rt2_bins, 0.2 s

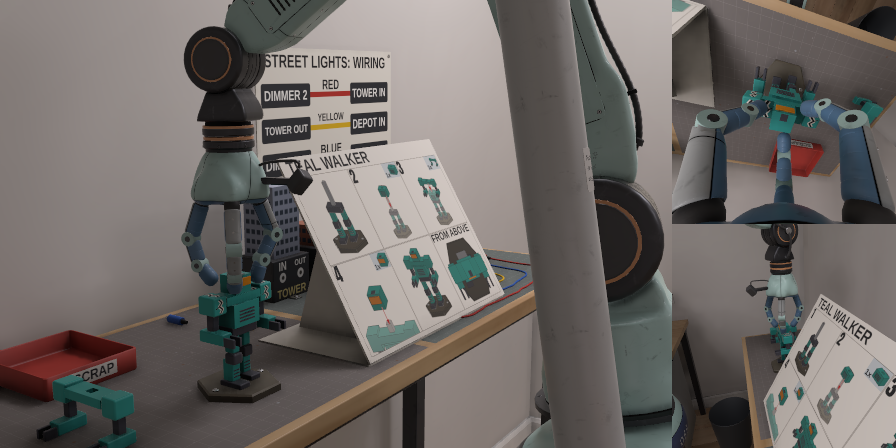R 361 110 142, -1 0 -100, 25 97 0, 44, tips 0 -30 147, 26 15 146, -26 15 146. Base. Camera -304 788 370, 59 -79 -17, -80 -60 -1

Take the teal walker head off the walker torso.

0 127 128 128 128 128 128 192 128 132 127 123 125 127 133 125 127 128 128 128
